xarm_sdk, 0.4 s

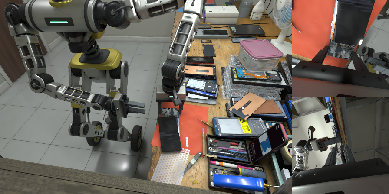R 226 328 758, 7 100 0, 0 0 -100, 26. L 231 450 765, 0 0 -100, 9 -100 0, 74. Camera 751 473 1328, -72 -17 -68, -17 98 -6
right.set_servo_cartesian([225.5, 328.4, 758.2, -90.1, -0.2, -3.9])
right.set_gripper_position(199)
left.set_servo_cartesian([231.1, 450.0, 765.4, 179.9, -0.1, 5.2])
left.set_gripper_position(570)

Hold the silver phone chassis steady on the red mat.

right.set_servo_cartesian([225.6, 328.4, 758.0, -90.1, -0.2, -3.9])
left.set_servo_cartesian([232.3, 440.1, 765.4, 179.9, -0.1, 9.9])
left.set_gripper_position(533)
